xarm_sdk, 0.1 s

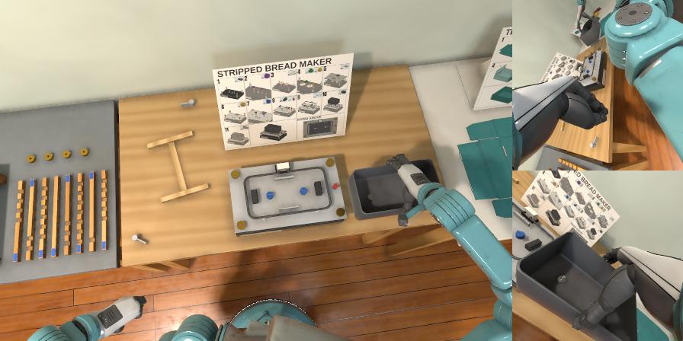R 588 -160 241, 1 0 -100, 92 39 1, 96, tips 15 -17 119, 22 118 116, 4 118 118. L 119 398 263, 0 0 -100, -82 57 1, 0, tips 14 -39 124, 23 -47 124, 6 -50 125. Base. Camera 232 132 1195, 31 8 -95, 26 -97 0
right.set_servo_cartesian([587.9, -160.3, 240.5, 179.7, 0.3, 112.9])
right.set_gripper_position(850)
right.move_thumb(15.0, -17.5, 119.1)
right.move_index(21.5, 117.9, 116.0)
right.move_middle(4.3, 117.7, 117.8)
left.set_servo_cartesian([118.7, 397.9, 263.2, 179.7, 0.1, -124.6])
left.set_gripper_position(0)
left.move_thumb(13.8, -39.5, 123.8)
left.move_index(23.0, -46.8, 124.4)
left.move_middle(6.5, -49.9, 124.7)
base.move(0.0, 0.0, 0.0)

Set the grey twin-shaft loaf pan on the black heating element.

right.set_servo_cartesian([560.0, -113.8, 249.5, 179.7, 0.1, 113.0])
right.move_thumb(15.2, 9.6, 125.1)
right.move_index(20.0, 98.6, 122.2)
right.move_middle(4.2, 106.3, 120.4)
left.set_servo_cartesian([118.5, 397.8, 263.3, 179.8, 0.1, -124.6])
left.move_thumb(13.9, -42.4, 122.7)
left.move_index(23.9, -48.8, 124.5)
left.move_middle(6.3, -48.9, 124.9)
base.move(0.1, 0.0, 0.0)
